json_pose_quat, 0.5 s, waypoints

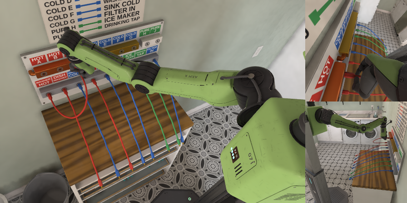R 618 -472 1144, 51 -11 -85, -85 -23 -48, 0, tips 17 38 106, 19 54 108, 6 45 63, -10 43 56. Base. Camera 407 214 1904, -12 -59 -80, -99 2 13
{"arm": {"position": [0.618, -0.472, 1.144], "rotation": [0.124, -0.745, 0.609, -0.242], "gripper": 0.000, "thumb": [0.017, 0.038, 0.106], "index": [0.019, 0.054, 0.108], "middle": [0.006, 0.045, 0.063], "ring": [-0.010, 0.043, 0.056]}, "base": [0.000, 0.000, 0.000]}

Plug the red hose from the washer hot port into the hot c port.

{"arm": {"position": [0.617, -0.470, 1.144], "rotation": [0.123, -0.746, 0.609, -0.237], "gripper": 0.012, "thumb": [0.018, 0.029, 0.107], "index": [0.017, 0.067, 0.107], "middle": [0.006, 0.044, 0.070], "ring": [-0.010, 0.041, 0.066]}}
